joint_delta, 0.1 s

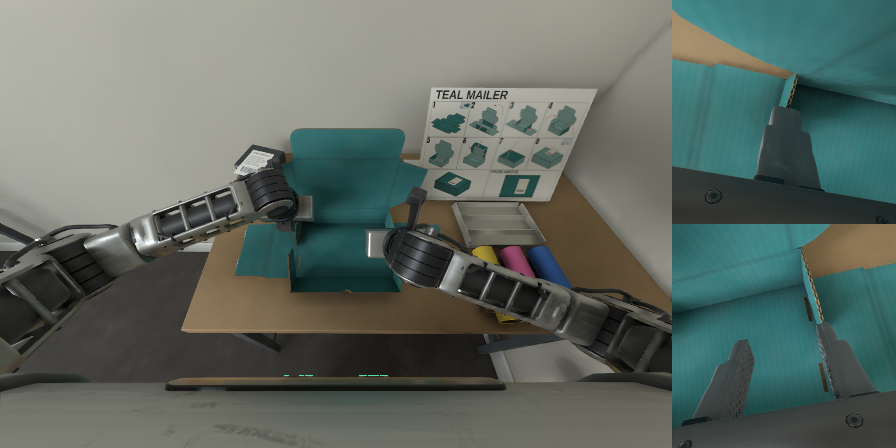R joints 25 35 -64 132 0 -94 69, 379 -111 112, 66 -1 -75, -1 -100 0, 50. L joints 45 32 -68 111 30 -88 67, 444 101 83, 42 -1 -91, -1 -100 1, 0. Torso joints 472. Base. Head 0 55. Camera 111 0 534, 57 0 -82, 0 -100 0

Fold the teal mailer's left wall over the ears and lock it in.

R441568466516376582549500 L496499496489500507497501 B500500500
